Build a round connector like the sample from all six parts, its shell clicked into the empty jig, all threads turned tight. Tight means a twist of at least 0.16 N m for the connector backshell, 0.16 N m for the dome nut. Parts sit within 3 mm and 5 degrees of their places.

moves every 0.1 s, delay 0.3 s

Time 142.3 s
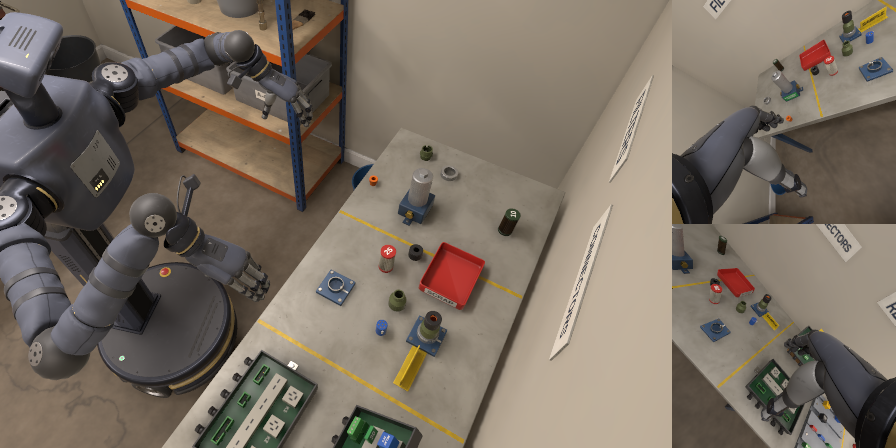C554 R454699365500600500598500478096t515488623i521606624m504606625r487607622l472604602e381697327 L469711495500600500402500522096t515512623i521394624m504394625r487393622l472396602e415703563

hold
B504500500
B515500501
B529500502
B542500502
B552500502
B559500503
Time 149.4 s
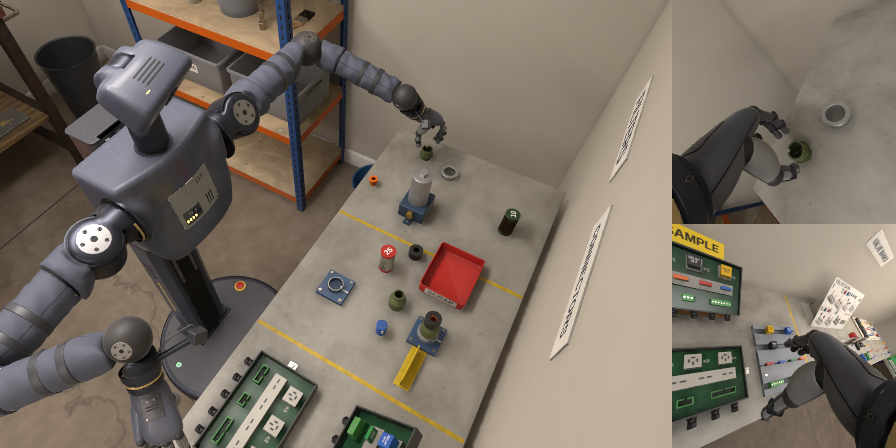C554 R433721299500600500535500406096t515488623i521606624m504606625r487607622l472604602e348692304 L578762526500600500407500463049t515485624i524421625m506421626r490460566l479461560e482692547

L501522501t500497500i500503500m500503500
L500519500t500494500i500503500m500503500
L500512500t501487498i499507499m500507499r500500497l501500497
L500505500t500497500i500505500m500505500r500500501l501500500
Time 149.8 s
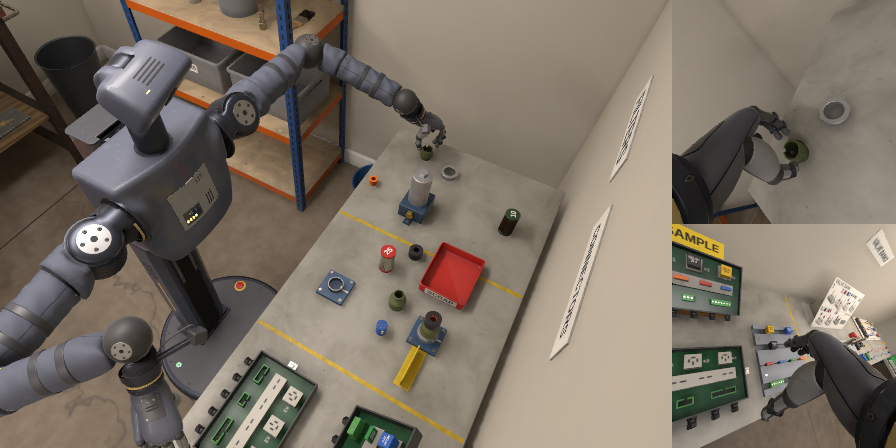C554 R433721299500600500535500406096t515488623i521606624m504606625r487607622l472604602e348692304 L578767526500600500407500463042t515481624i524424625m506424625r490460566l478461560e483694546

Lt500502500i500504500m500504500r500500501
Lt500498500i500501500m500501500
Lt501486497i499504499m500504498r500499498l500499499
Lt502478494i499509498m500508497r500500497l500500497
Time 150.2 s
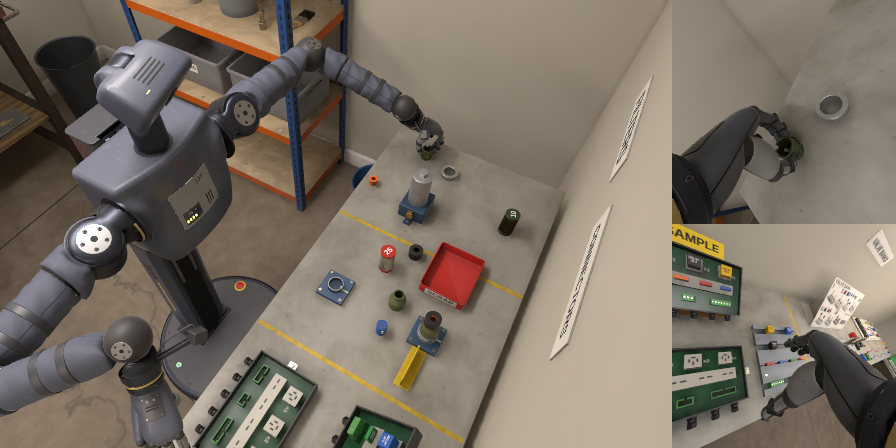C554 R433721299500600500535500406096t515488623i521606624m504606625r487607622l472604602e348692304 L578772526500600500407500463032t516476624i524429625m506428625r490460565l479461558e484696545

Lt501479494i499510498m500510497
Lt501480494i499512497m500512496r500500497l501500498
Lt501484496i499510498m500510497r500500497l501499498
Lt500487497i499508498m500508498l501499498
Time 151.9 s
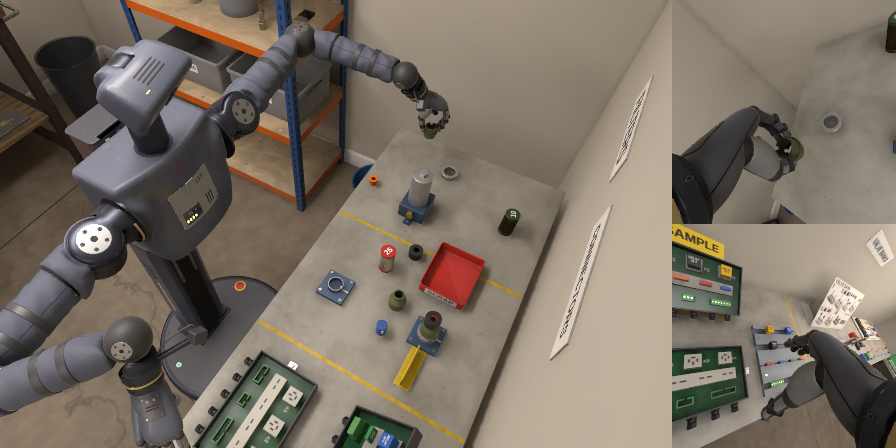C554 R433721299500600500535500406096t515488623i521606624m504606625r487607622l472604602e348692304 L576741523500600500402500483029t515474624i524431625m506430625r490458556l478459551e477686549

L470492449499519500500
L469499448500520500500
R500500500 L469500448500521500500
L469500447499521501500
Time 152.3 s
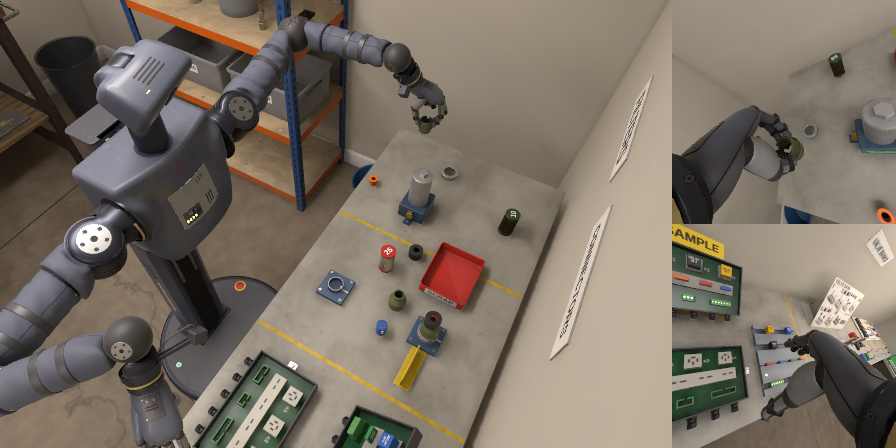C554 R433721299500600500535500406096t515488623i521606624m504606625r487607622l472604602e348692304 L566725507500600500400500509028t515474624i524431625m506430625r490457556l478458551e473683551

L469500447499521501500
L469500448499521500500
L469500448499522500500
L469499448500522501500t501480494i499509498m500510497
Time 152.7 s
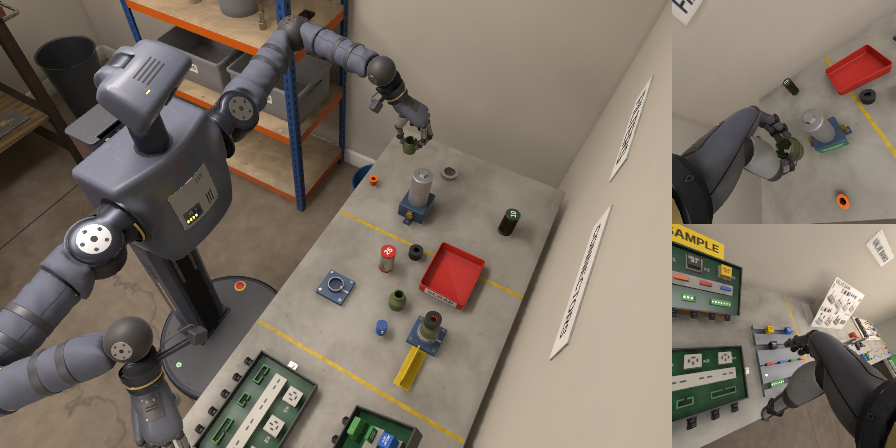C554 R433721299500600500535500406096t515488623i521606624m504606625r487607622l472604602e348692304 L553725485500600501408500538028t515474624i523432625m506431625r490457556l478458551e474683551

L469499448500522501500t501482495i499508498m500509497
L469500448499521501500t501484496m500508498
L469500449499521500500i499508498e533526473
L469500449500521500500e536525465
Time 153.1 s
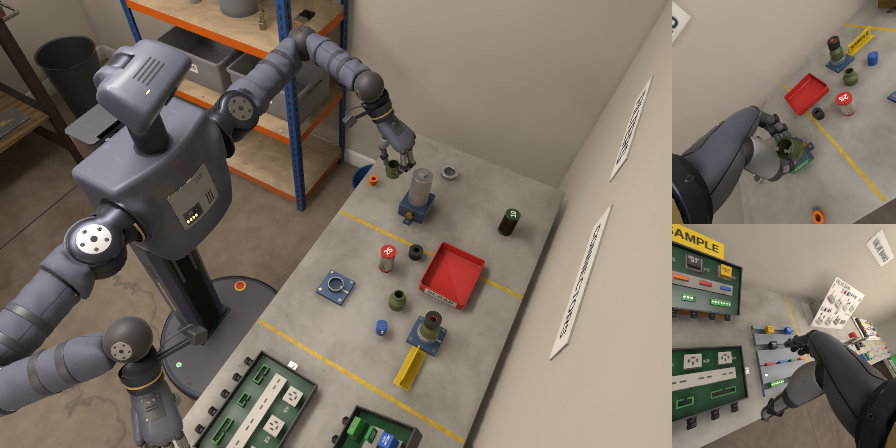C554 R433721299500600500535500406096t515488623i521606624m504606625r487607622l472604602e348692304 L539725462500600501425500566028t515474624i523431625m506431625r490457556l478458551e482690547

L468499448500521500500e537525459
L468499447500520500500e536523454
L469501447499519501500
L469509449499519501500
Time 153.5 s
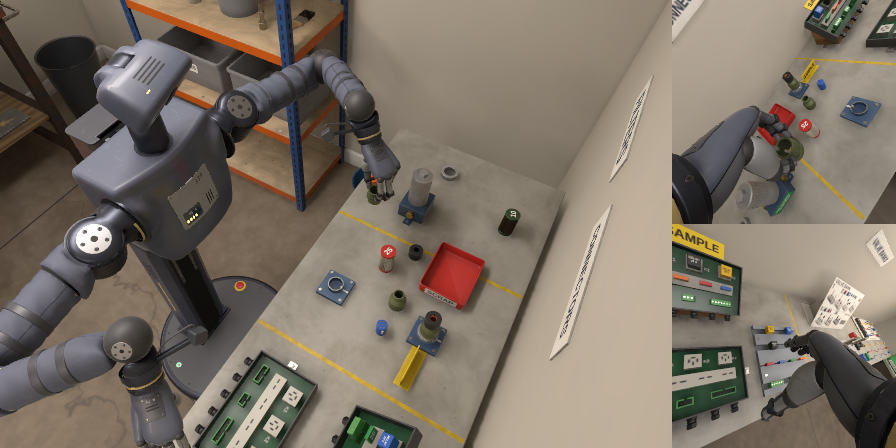C554 R433721299500600500535500406096t515488623i521606624m504606625r487607622l472604602e348692304 L526725440500600500449500586029t515475624i524431625m506430625r490457556l478458551e496702535

L471520452500518500500
L476535461500517500500t501482495m500509497
L482548471499516500500t501480495i499509498m500510497
L488555482499514500500t501477493i499511497m500511496
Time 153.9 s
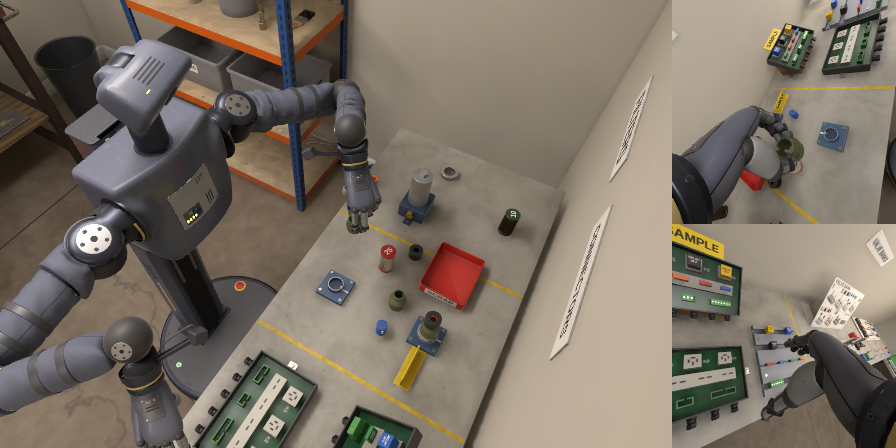C554 R434721299500600500535500406096t515488623i521606624m504606625r487607622l472604602e348692304 L512726418500600500476500597029t515475624i524431625m506430625r490457556l478458551e510711514

L493555490499512500500m500512496
L496547495500509500500t501477493
L498537498500506500500i498511497
L500525499499504500500
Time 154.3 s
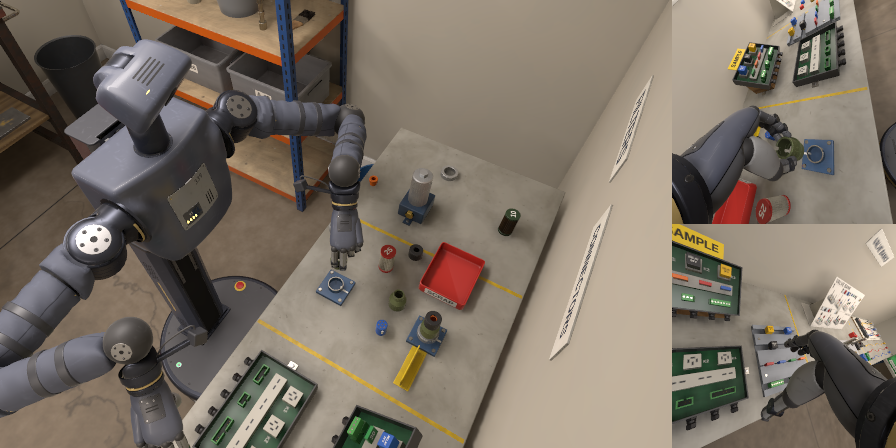C554 R433722299500600500535500406096t515488623i521606624m504606625r487607622l472604602e348692304 L504745404500600500500500600028t515474624i524431625m506430625r490457556l478458551e511722503

L500515500
L500506501500501500500
L500502501
hold
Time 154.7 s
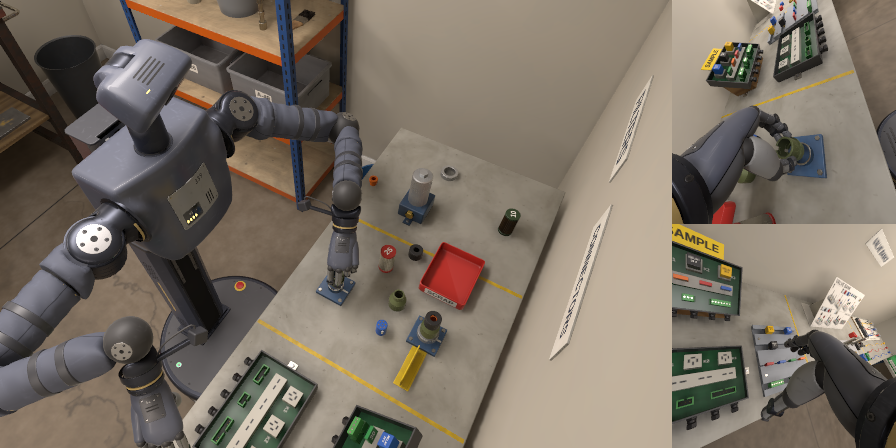C554 R433721299500600500535500406096t515488623i521606624m504606625r487607622l472604602e348692304 L503761403500600500510500599028t515474624i524432625m506430625r490457556l478458551e508729504

hold
L500500501
L499501502
L499501503500501500500
L499501503
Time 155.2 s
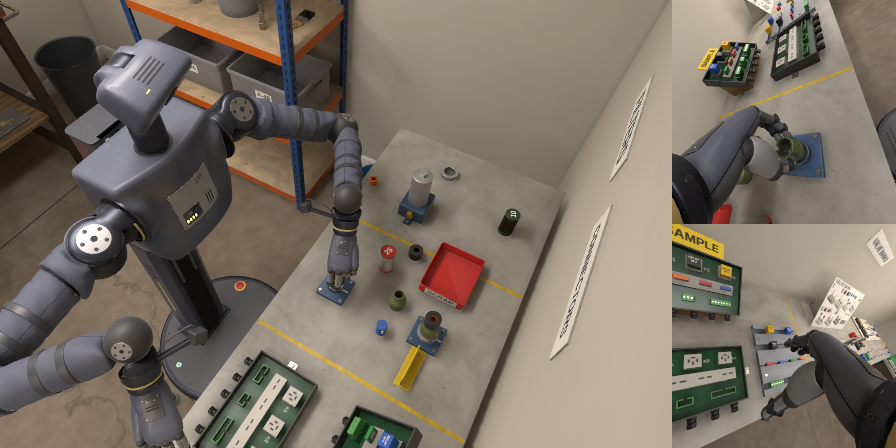C554 R433721299500600500535500406096t515488623i521606624m504606625r487607622l472604602e348692304 L503763403500600500511500599028t515474624i524432625m506430625r490457556l478458551e508730504

L499502502500501500500
L499504500
L500505500
L500506500
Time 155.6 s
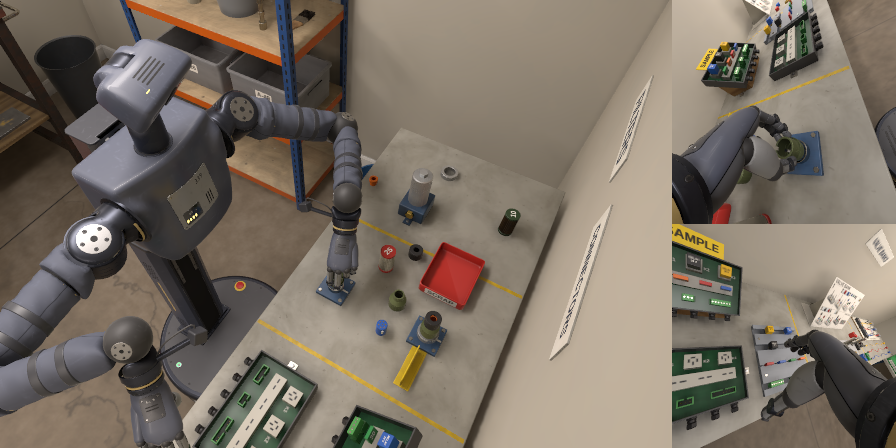C554 R433721299500600500535500406096t515488623i521606624m504606625r487607622l472604602e348692304 L503763404500600500512500599028t515474624i524432625m506430625r490457556l478458551e507729505

L500507501t502479494i498510498m500511497
L500508501t502477493i498511497m500512496
L500510501
L500511502i499512497m500513495
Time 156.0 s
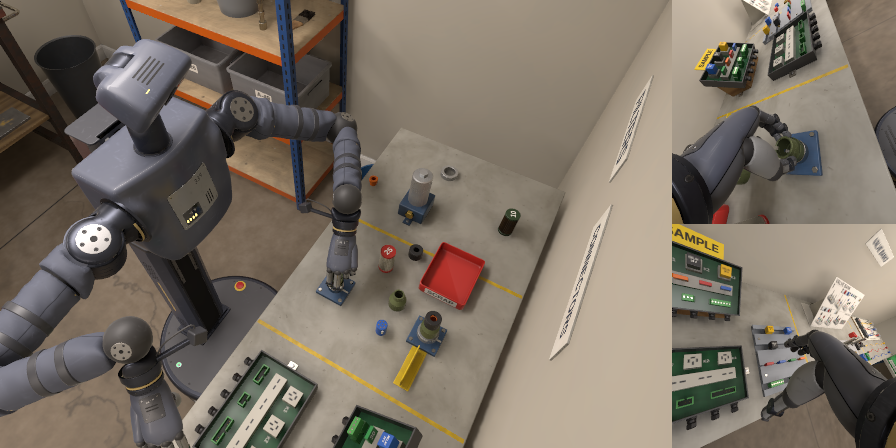C554 R433721299500600500535500406096t515488623i521606624m504606625r487607622l472604602e348692304 L503765404500600500513500599028t515474624i524431625m506430625r490457556l478458551e507730506

L501500501500500500500
L500499502
hold
hold
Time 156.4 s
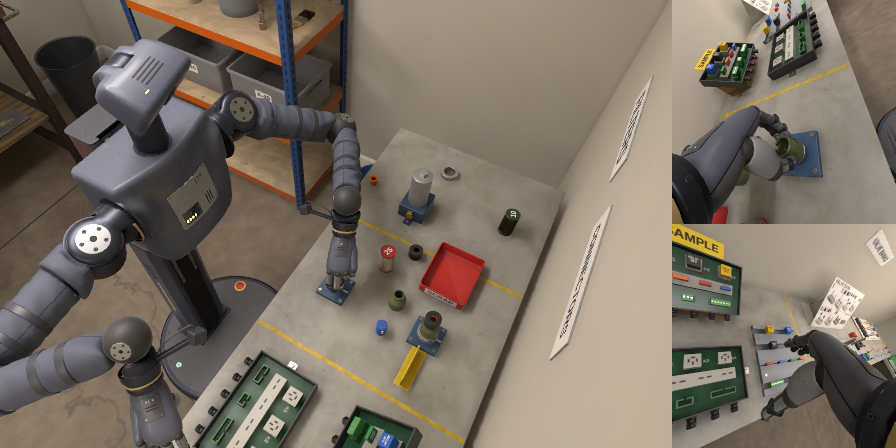C554 R433721299500600500535500406096t515488623i521606624m504606625r487607622l472604602e348692304 L503766403500600499513501599028t515473624i523431625m506430625r490457556l478458551e507730505

hold
hold
L501502501501500500500
L500503502
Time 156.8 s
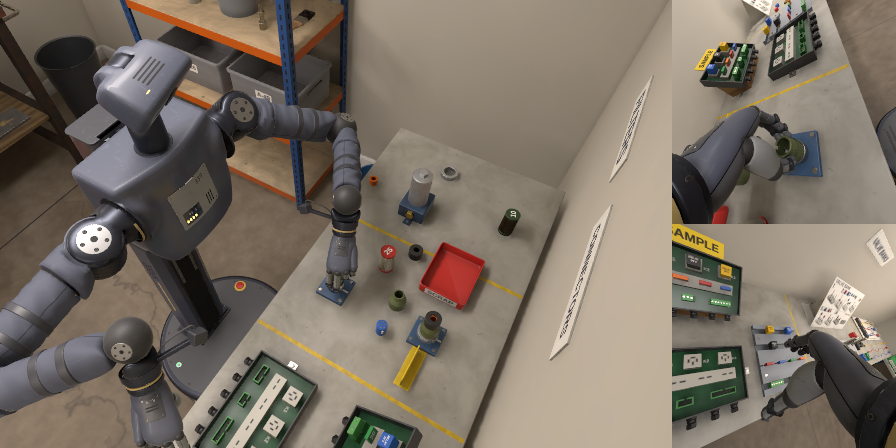C554 R433721299500600500535500406096t515488623i521606624m504606625r487607622l472604602e348692304 L503765403500600499513501599028t515473624i524432625m506430625r490457556l478458551e507730506

L500505502
L500507502
L500509502
L500510502
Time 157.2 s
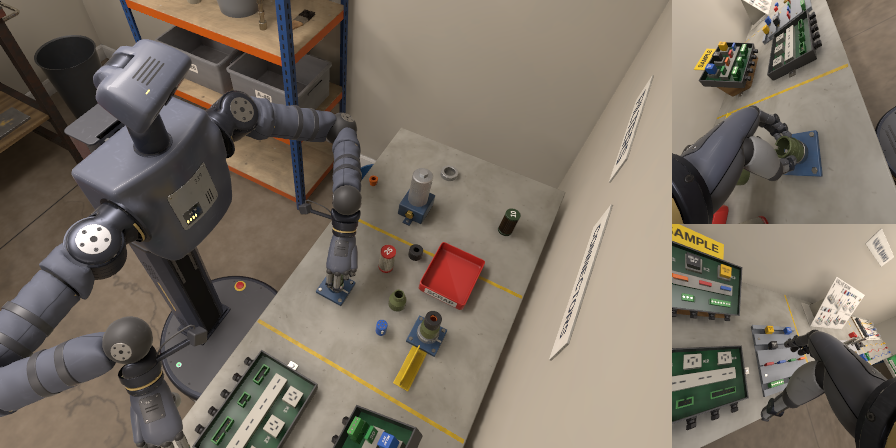C554 R433721299500600500535500406096t515488623i521606624m504606625r487607622l472604602e348692304 L503765403500600500513500599028t515473624i524431625m506429625r490457556l478458551e507730505

L500511503
L501500501t503478493m499514495
Li498511497m500513496
hold
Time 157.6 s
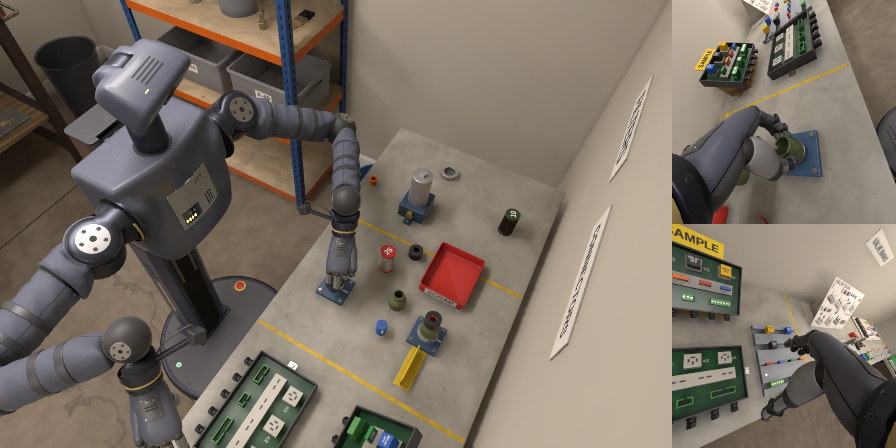C554 R433721299501600500535500406096t515488623i521606624m504606625r487607622l472604602e348692304 L503766403501600499513501599028t515473624i524431625m506429625r490457556l478458551e506731505

hold
L500501502
Lt500478493m499512496
L500501502
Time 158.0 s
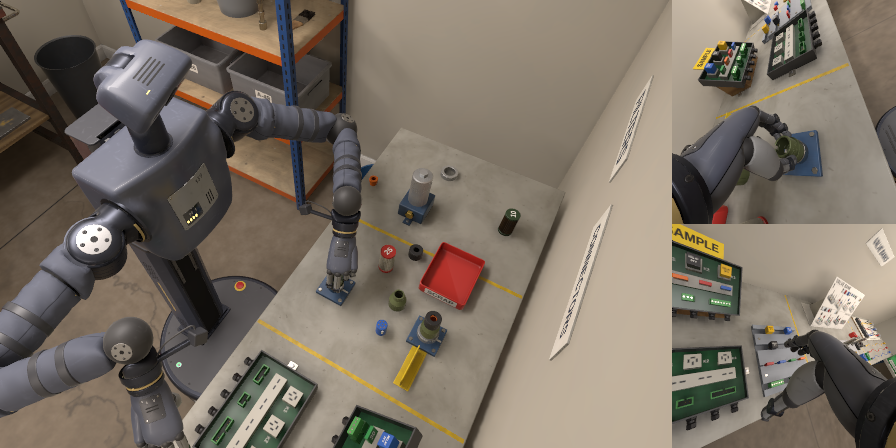C554 R434722299500600500535500406096t515488623i521606624m504606625r487607622l472604602e348692304 L503766403500600500513500599028t516473624i524431625m506429625r490457556l478458551e507730505

L500499502
L500497502
L500496502
L500496501t501480494i499510498m500511497
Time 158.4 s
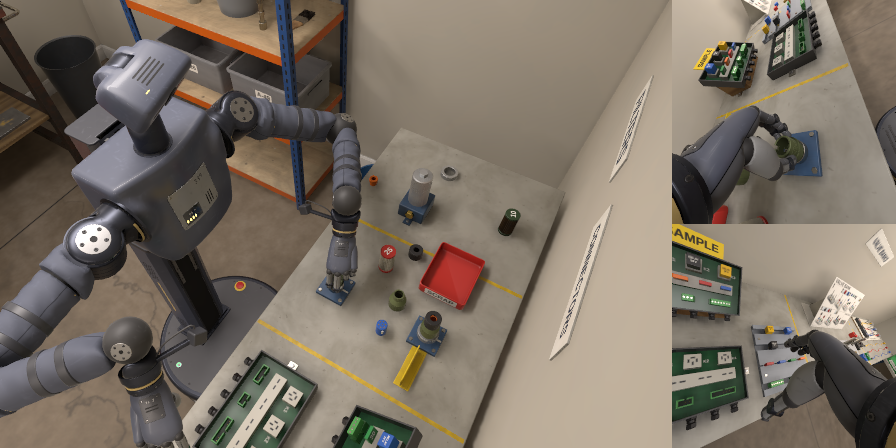C554 R433721299500600500535500406096t515488623i521606624m504606625r487607622l472604602e348692304 L503766403500600500513500599028t515473624i524431625m506429625r490457556l478458551e507730505

L500497499t500485496i499507499m501509498
L500498499
Li499508498
hold
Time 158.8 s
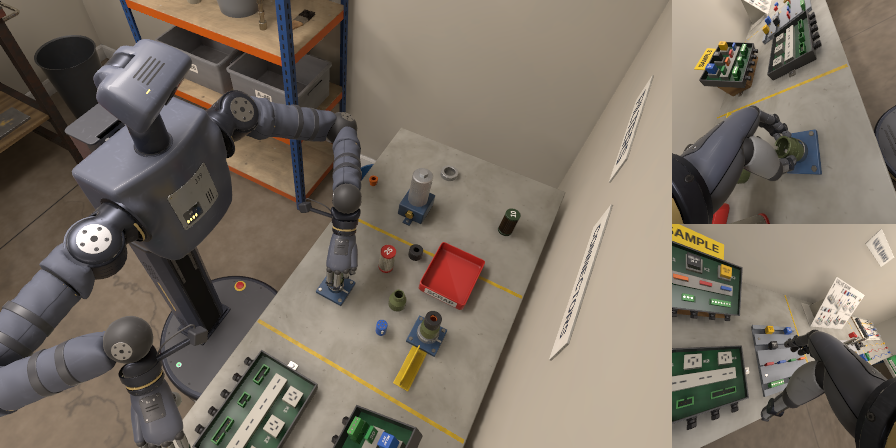C554 R434721299500600500535500406096t515488623i521606624m504606625r487607622l472604602e348692304 L503764404500600500513500599028t515473624i524431625m506429625r490457556l478458551e507730506

hold
L500500500499499499500
L499500500497499498500
L499500500495498496500
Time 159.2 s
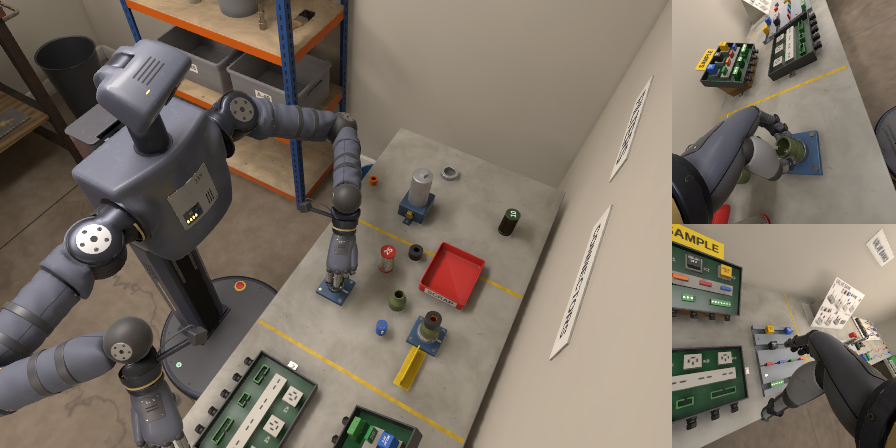C554 R433721299500600500535500406096t515488623i521606624m504606625r487607622l472604602e348692304 L503764404500600500513500599028t514474624i524431625m507429626r490457556l478458551e507730506

L499500500494498495500
L499500500494498495500
L498500500494497496500
L499500500496498497500
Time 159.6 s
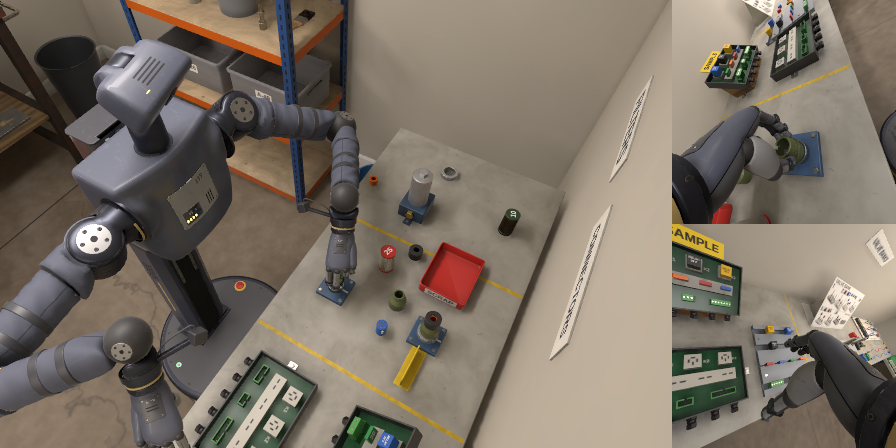C554 R433721299500600500535500406096t515488623i521606624m504606625r487607622l472604602e348692304 L503764404503600496511503599028t514474624i524432625m507429626r490457556l478458551e506730507

L500502501498499498500t502484496i499507498m499509497
L501502500
L500502499
L498501499
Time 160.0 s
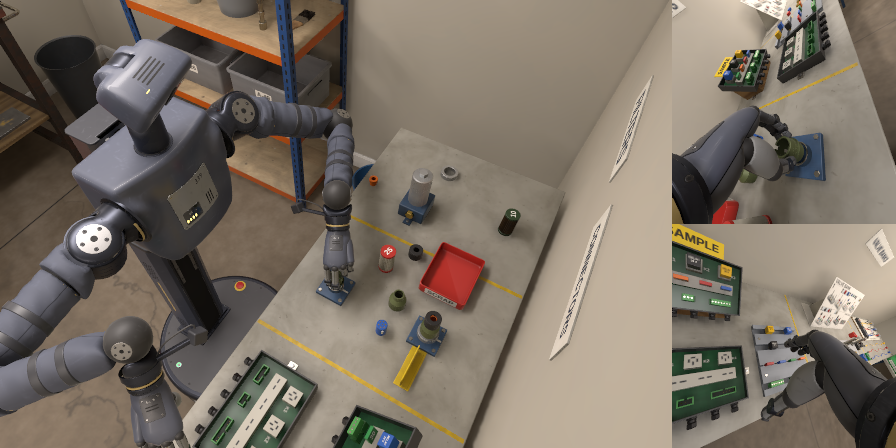C554 R433721299500600500535500406096t515488623i521606624m504606625r487607622l472604602e348692304 L502764403510599489508511599028t514474624i524432625m507429626r490457556l478458551e504731511

L498501500
L499501501
L500502502
L501501502
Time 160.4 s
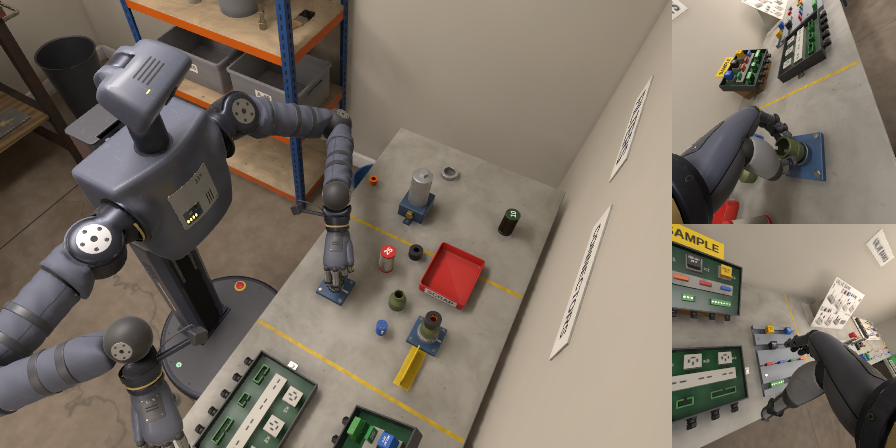C554 R433721299500600500535500406096t515488623i521606624m504606625r487607622l472604602e348692304 L502765403511599488508511599028t515474624i524432625m506429625r490457556l478458551e503732511

L502501500
L502501499
L501503499
L500506500t501481494m500509497
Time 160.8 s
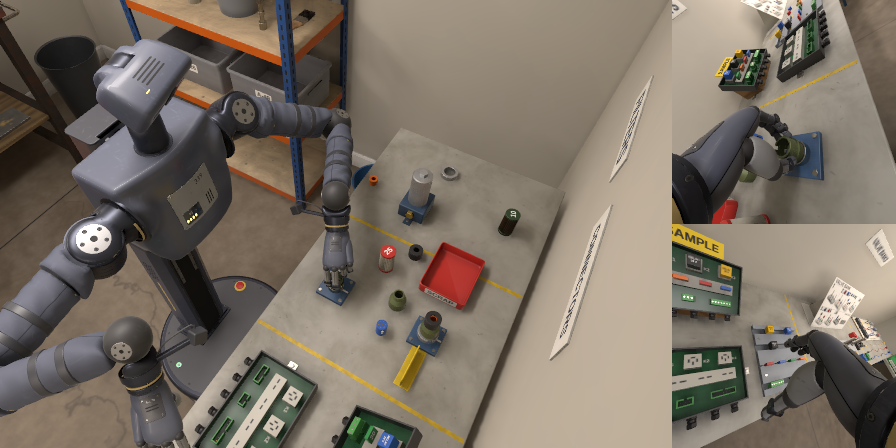C554 R433721299500600500535500406096t515488623i521606624m504606625r487607622l472604602e348692304 L502765404510599488508511599028t515474624i524432625m506429625r490457556l478458551e503732512

L500507500t501478493i498509498m500510497
L501508499t501475492i498509498m500511497
L501509499
L500504499t500483495i499507498m500509497
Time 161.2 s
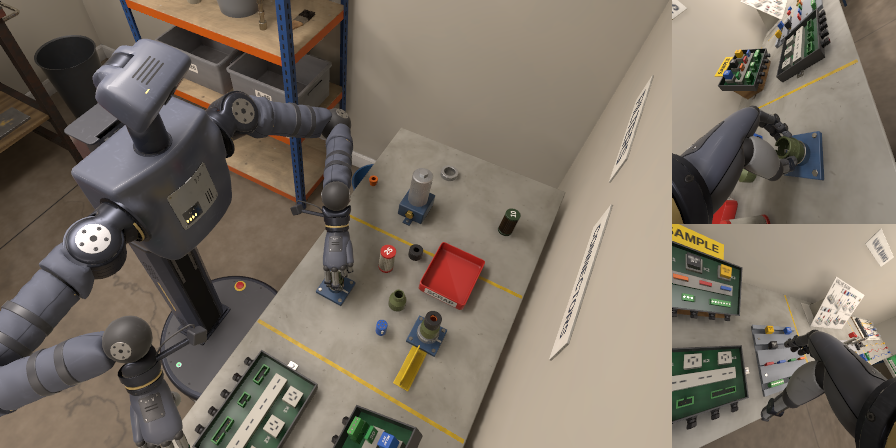C554 R433721299501600500535500406096t515488623i521606624m504606625r487607622l472604602e348692304 L502766403511599488508511599028t515474624i524432625m506430625r490457556l478458551e503732512

Lt501481495
Lt501479494i499509498m500511496
Lt500483496i499506499m500508497
hold
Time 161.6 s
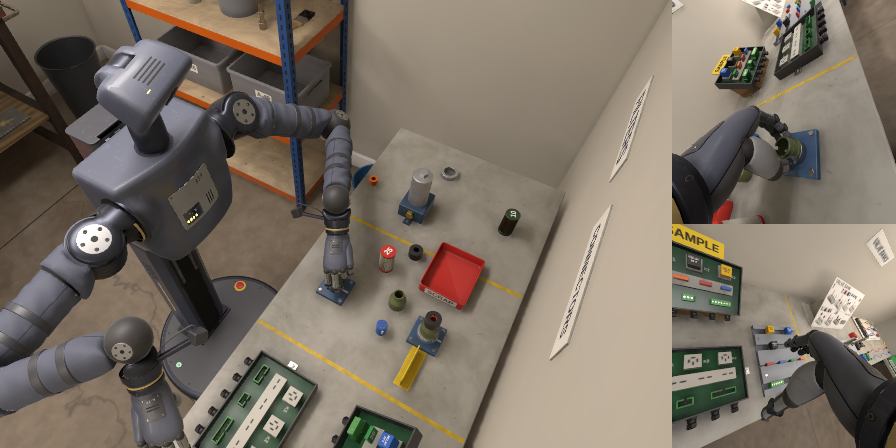C554 R434721299500600500535500406096t515488623i521606624m504606625r487607622l472604602e348692304 L502769403510599488508511599028t515474624i524432625m506430626r490457556l478458551e502733512

L500502500t501480494i499508498m500510497
L500504500t502476492i498510497m500512496
L500506500t502473491i498511497m500513495
L500508500t502473490i498512497m500514495
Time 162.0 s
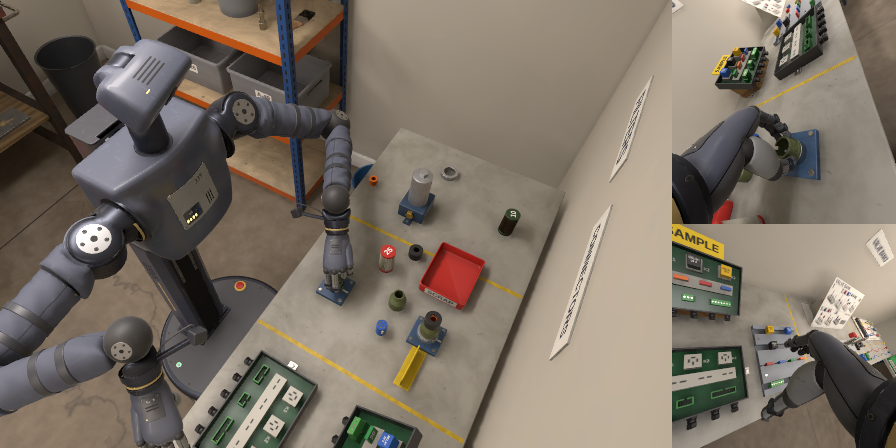C554 R433721299500600500535500406096t515488623i521606624m504606625r487607622l472604602e348692304 L502769403510599488508511599028t515474624i524432625m506429625r490457556l478458551e502733512

L501511499
L501513499
L501515500t504473491
L501516499
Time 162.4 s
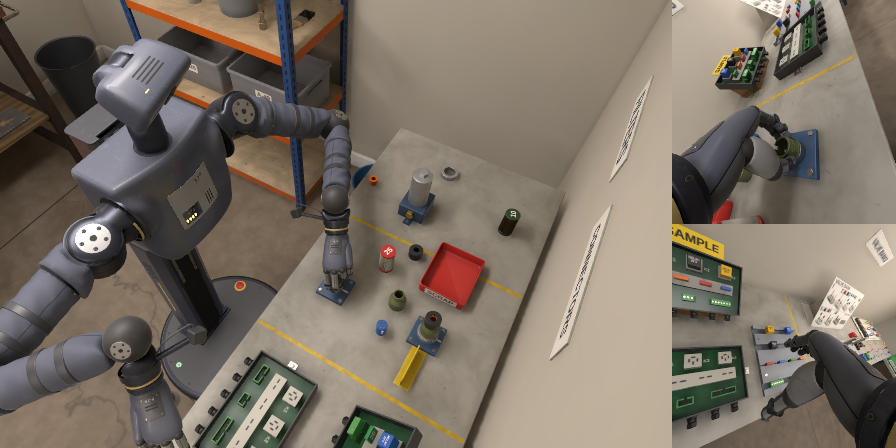C554 R433721299501600500535500406096t515488623i521606624m504606625r487607622l472604602e348692304 L502769403511599488508512599027t514473624i524432625m506429625r490457556l478458551e502733512

L501517499
hold
hold
L501512500t504476493
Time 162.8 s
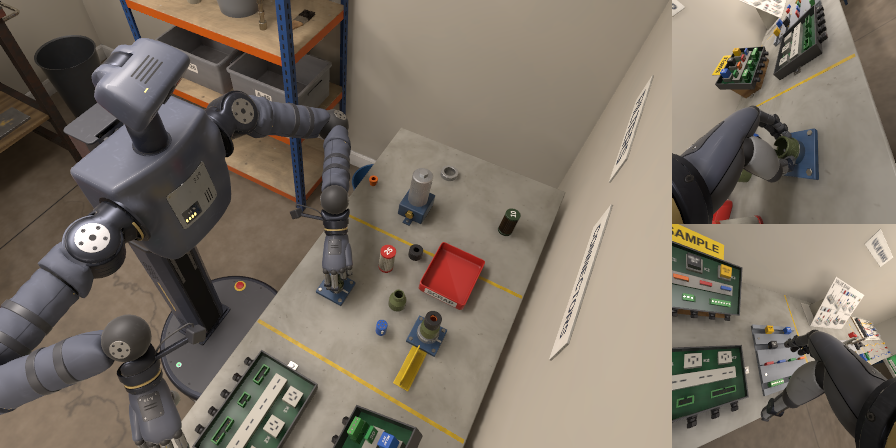C554 R433721300501600500535500406096t515488623i521606624m504606625r487607622l472604602e348692304 L502770403512598487508512599027t514473623i524432625m506430625r490457556l478458551e501733512

L501507500t504478493i499510497m500512496
L501501500t504479494i499509497
L501497500t503480495i499509498m500511497
L501495500t502481495i498508498
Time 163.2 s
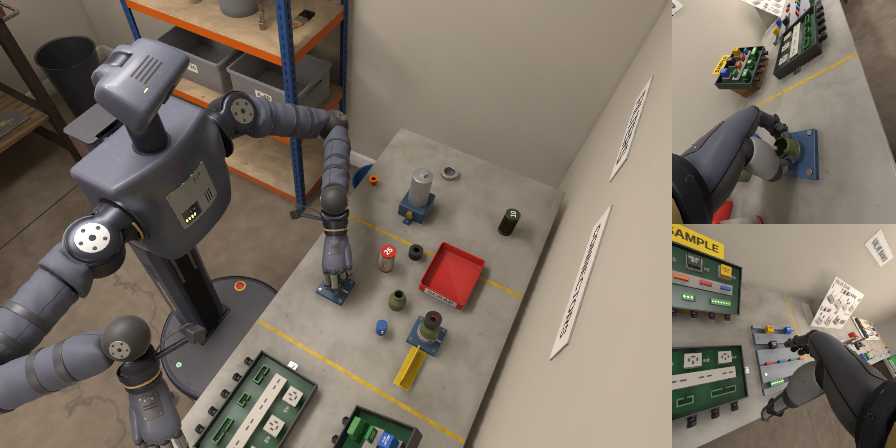C554 R433721300501600500535500406096t515488623i521606624m504606625r487607622l472604602e348692304 L502770403512599488508511599026t513472623i524433625m506430625r490457556l478458551e502733512

L500494500t501487497i499505499m500507498
Lt500485496i498506498m499508497
L500495500t501482495i499507498m499509497
Lt501480494i498508498m500510497
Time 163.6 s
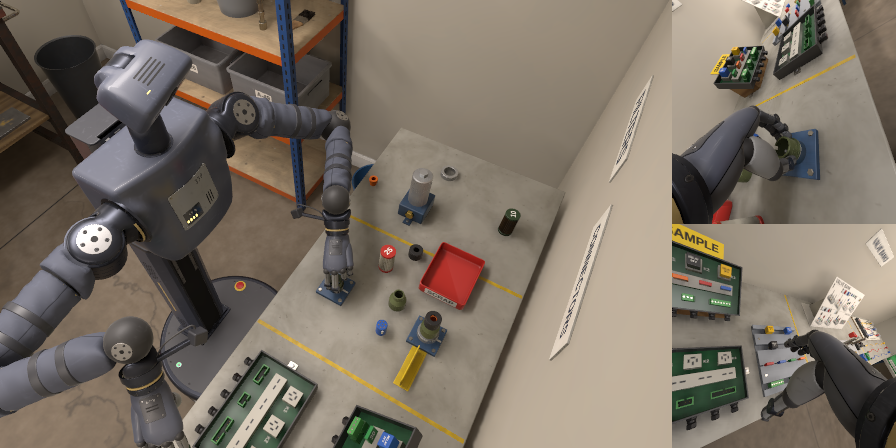C554 R433721299500600500535500406096t515488623i521606624m504606625r487607622l472604602e348692304 L502769403510599489508511599027t515473624i524432625m507430626r490457556l478458551e502733512

hold
Lt500485496i499506499m500507498
L500499499t500495499i500502499m499503499
L500501500t500501500i500499500m499499500
L500501500t500502500i500498500m500498500
Lt500502500i500496500m500496500
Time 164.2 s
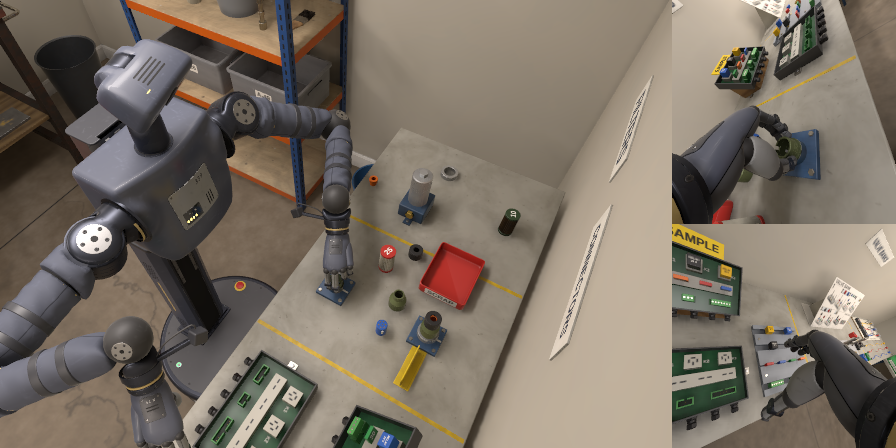C554 R434721299500600500535500406096t515488623i521606624m504606625r487607622l472604602e348692304 L502769403510599488508511599029t515474624i524432625m506429626r490457556l478458551e502733512

Lt500503500i500496500m500495500
Lt500505500i500496500m500497500r500502504l501502502
Lm500499499r500501503l500501502
Lt500502500r500502507l501502506
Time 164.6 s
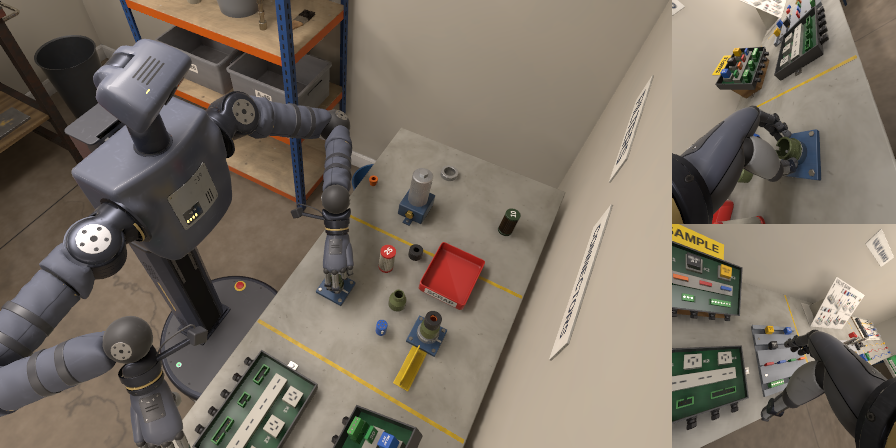C554 R433721299500600500535500406096t515488623i521606624m504606625r487607622l472604602e348692304 L502769403511599488508512599035t516478625i524429625m506427626r490457556l478458551e502733512

L499501501r500500504l500501503
Lr500501503
Lr500500502l500501503
hold
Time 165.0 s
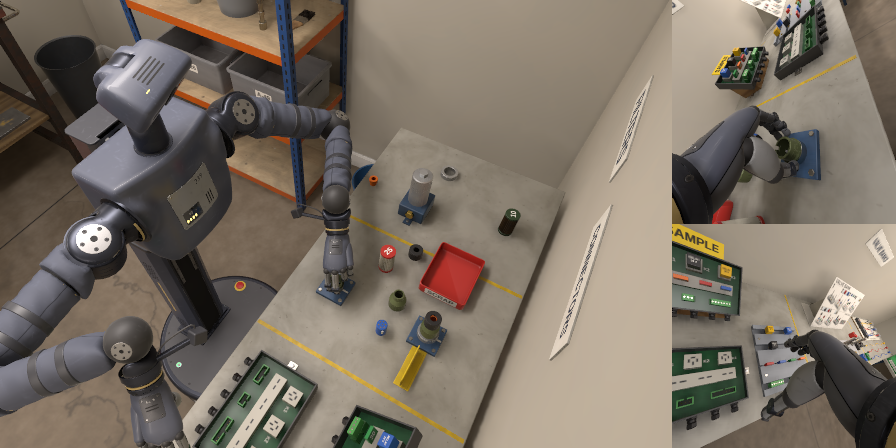C554 R433721299500600500535500406096t515488623i521606624m504606625r487607622l472604602e348692304 L502769403511599488508511599041t515481625i524426625m506425625r490459561l479460555e502733512

Lr500500502
Lr500500502l501500502
L501497499504500503500t500508500i499491500m501492500
L502492498510501509500t500514500i499486500m501487500r500501501
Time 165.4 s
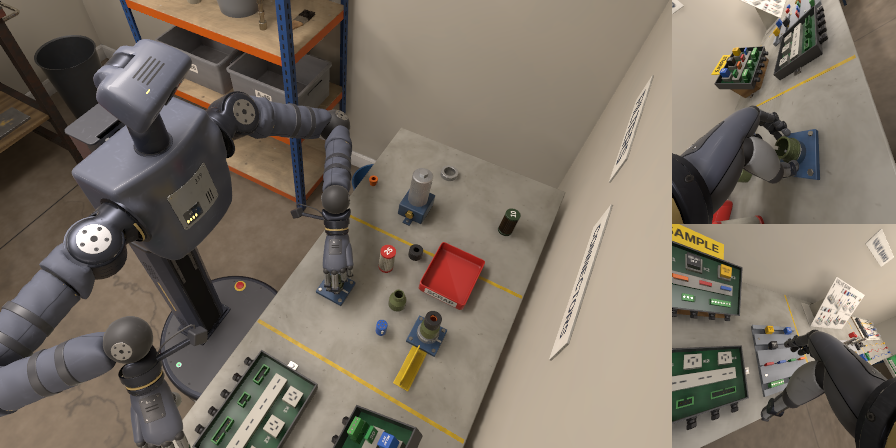C554 R433721299500600500535500406096t515488623i521606624m504606625r487607622l472604602e348692304 L502769403510599488508511599041t515481625i524426625m506425625r490459564l478461558e502733512

L501480498511500510500r500501501
L501466499506499505500
L502454502502497501500
L504444506500494500500
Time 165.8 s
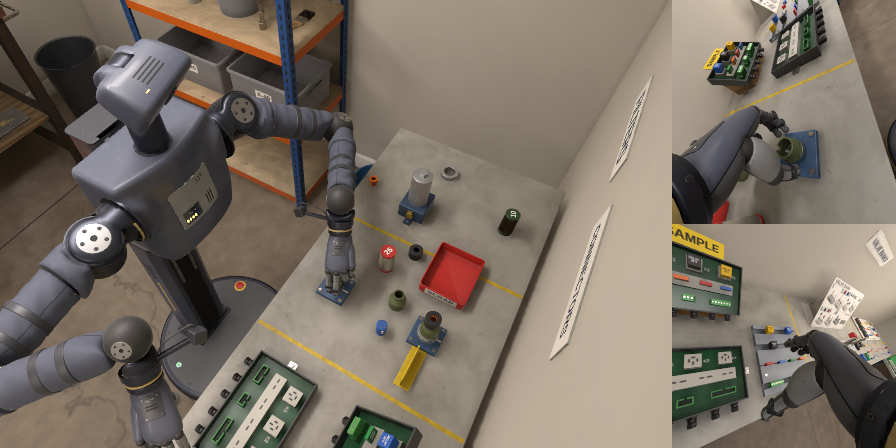C554 R433721299500600500535500406096t515488623i521606624m504606625r487607622l472604602e348692304 L502767403502600497508503600060t515490625i523416625m507416625r490459566l479461560e504732508

L511442513500491500500
L519446522500490500500
L528458531500489501500
L535473540500488501500
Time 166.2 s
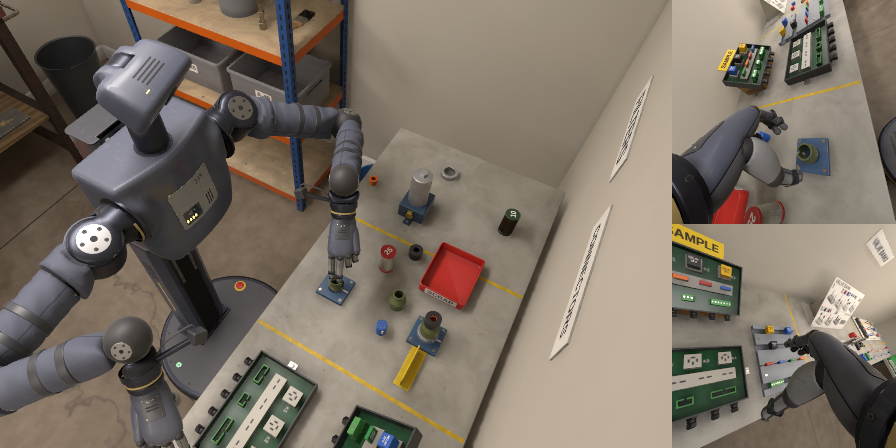C554 R433721299500600500535500406096t515488623i521606624m504606625r487607622l472604602e348692304 L504746405500600500501500600068t515495625i523412625m507412625r490460566l479461560e510725504

L540487545500487500500
L542496547500487500500e478480543
L542500547501486500500
L541500546501485500500
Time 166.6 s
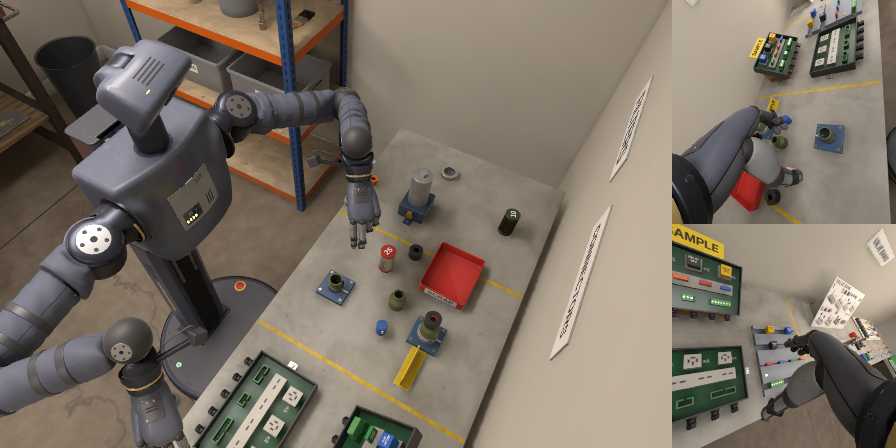C554 R433722299500600500535500406096t515488623i521606624m504606625r487607622l472604602e348692304 L517730419500600500484500599068t515495625i523412625m507412625r490460566l479461560e509715514

L541500546500485500500
L541500546500485499500
L541500546500485499500
L541500547501485500500
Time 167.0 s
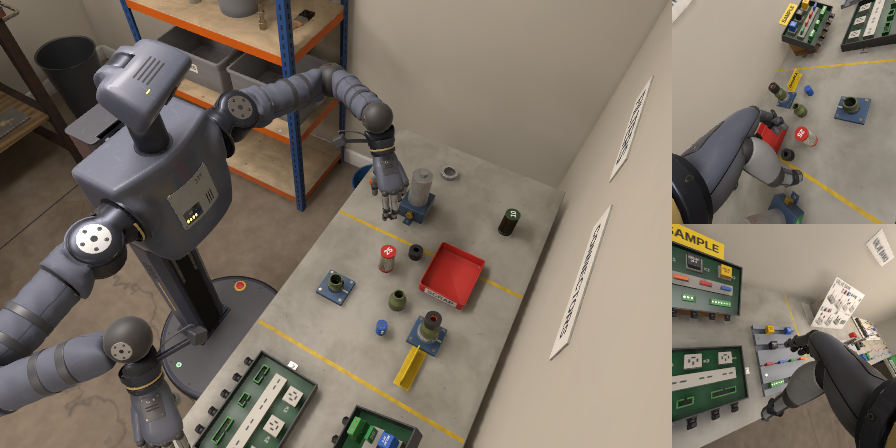C554 R433721299500600500535500406096t515488623i521606624m504606625r487607622l472604602e348692304 L534730439499600500464500593068t515495625i523412625m507412625r490460566l479461560e500707531

L541500546501484500500
L541501546500484500500
L541500546500485499500
L541500546501485499500
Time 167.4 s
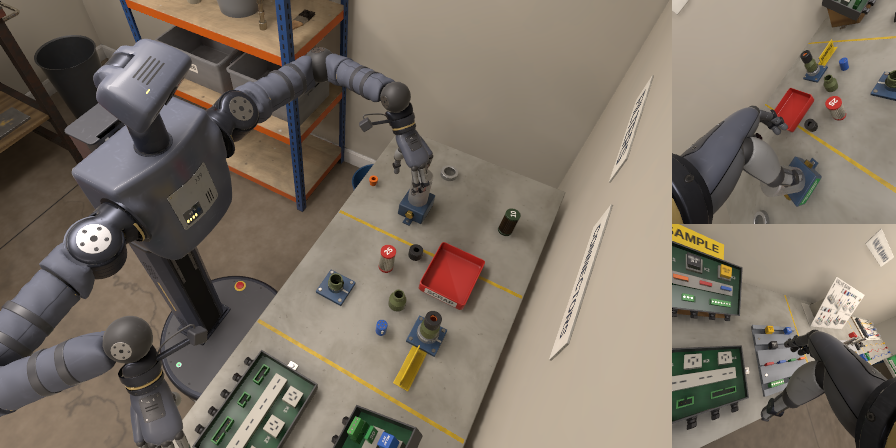C554 R433721299500600500535500406096t515488623i521606624m504606625r487607622l472604602e348692304 L552730459499600500444500583068t515495625i523412625m507412625r490460566l479461560e492700539

L541500546501485500500
L541500546500485500500
L540506545500486499500
L539515544501487499500
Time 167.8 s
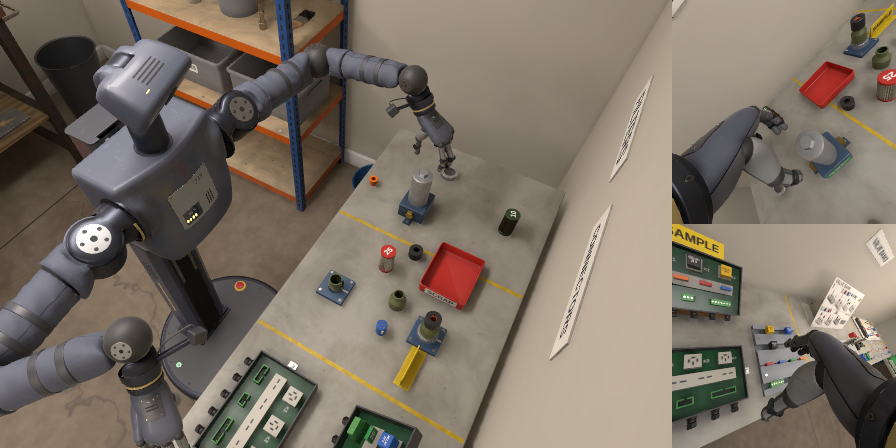C554 R433721299500600500535500406096t515488623i521606624m504606625r487607622l472604602e348692304 L570730479500600500426500568068t515495625i523412625m507412625r490460566l479461560e490698541

L534529538501487500500
L527543529500488500500e506509493
L519553520501489499500
L512555512501491499500
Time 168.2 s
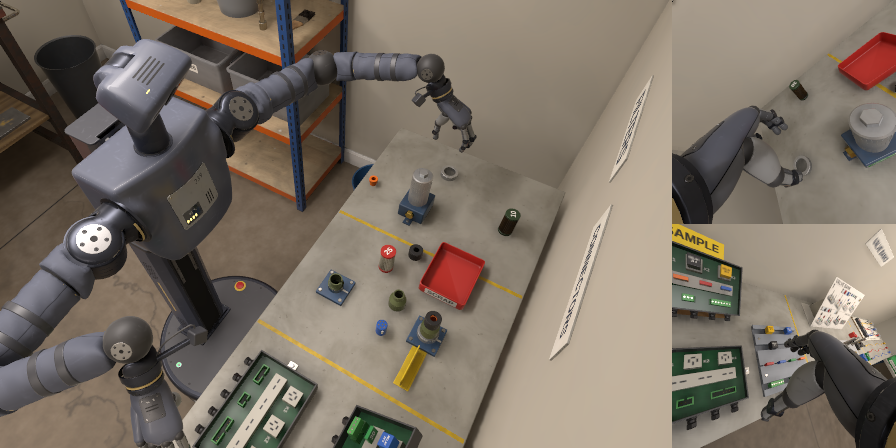C554 R433721299500600500535500406096t515488623i521606624m504606625r487607622l472604602e348692304 L587734498500600500414500551068t515495625i523412625m507412625r490460566l479461560e493701538

L505551506501493499500
L502542502500494500500
L501530501500496500500
L500519500
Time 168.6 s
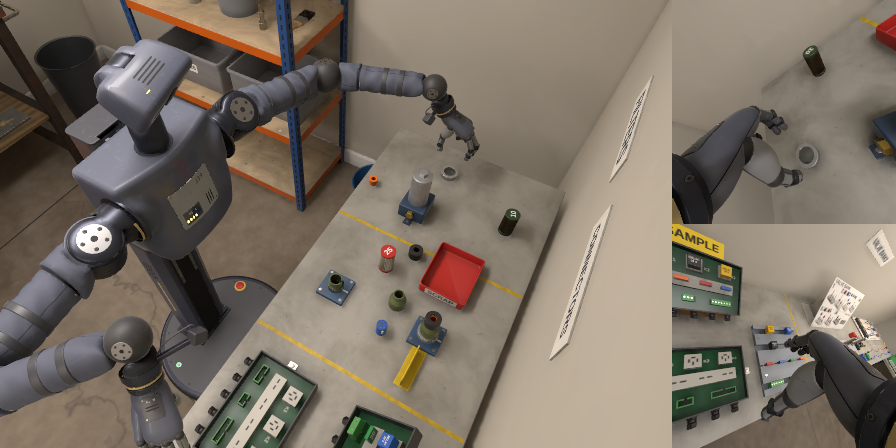C554 R433721299500600500535500406096t515488623i521606624m504606625r487607622l472604602e348692304 L594756506499600500407500538068t515495625i523412625m507412625r490460566l479461560e495706535

L500510499
L500504499
hold
L500500500500499500500
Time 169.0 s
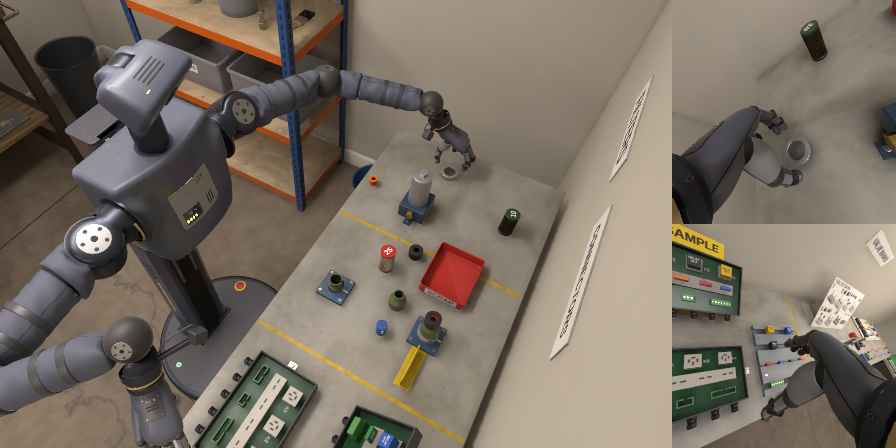C554 R434721299500600500535500406096t515488623i521606624m504606625r487607622l472604602e348692304 L595767507500600500406500533068t515495625i523412625m507412625r490460566l479461560e496710534

hold
hold
hold
hold
